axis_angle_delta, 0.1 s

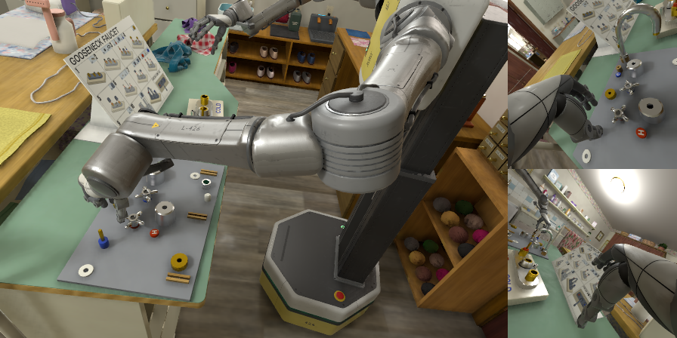R 698 -208 1031, 27 55 -79, 35 71 61, 104, tips 9 -10 133, 25 112 135, 6 113 135, -11 113 131. L 602 568 948, 1 -1 -100, -87 49 -1, 42, tips 14 -22 134, 26 -79 135, 7 -80 136, -11 -43 71. Base. Camera 266 935 1479, 11 -75 -66, -96 -25 12

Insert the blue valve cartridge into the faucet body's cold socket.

right position: 0.0 0.0 0.0; rotation: 0.96 0.13 0.25 0.1; thumb: 0.0 0.0 0.0; index: 0.0 0.0 0.0; middle: 0.0 0.0 0.0; ring: 0.0 0.0 0.0
left position: 1.6 3.0 -1.0; rotation: 0.41 0.29 0.87 1.5; gripper: 4.2; thumb: 0.0 0.1 0.0; middle: 0.0 0.0 0.0; ring: 0.0 0.0 0.0
base: 0.0 0.0 0.0
